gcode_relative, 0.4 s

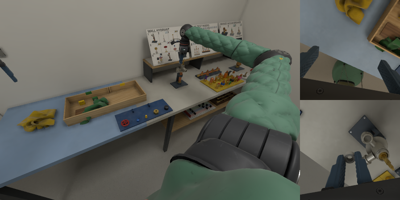R 614 -839 1047, 0 0 -100, 67 -74 0, 19. L 857 158 1147, 0 0 -100, 0 -100 0, 110. Head -42 41. Camera 124 -62 1409, 56 -50 -66, -67 -74 0

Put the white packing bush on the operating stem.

T1 G91 G1 X14.5 Y-63.7 Z21.3 A0.5 B-0.1 C7.3 S0.0
T2 G91 G1 X0.1 Y0.2 Z-0.1
